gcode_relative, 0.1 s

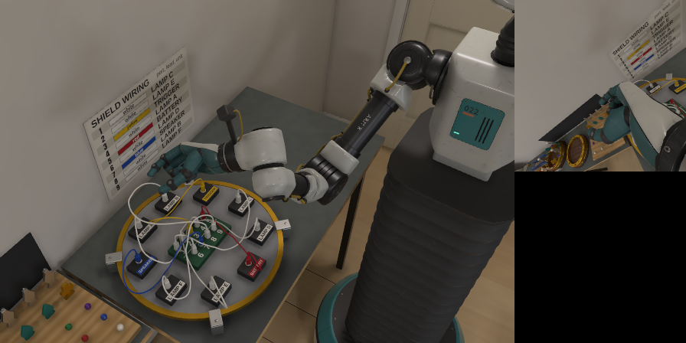R 567 -461 440, 88 -35 -32, -43 -87 -25, 36, tips 15 12 124, 15 81 126, 7 44 74, -10 40 66, -22 40 59. Base. Camera 984 71 1142, -56 -40 -72, -58 82 0

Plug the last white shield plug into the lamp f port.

M2
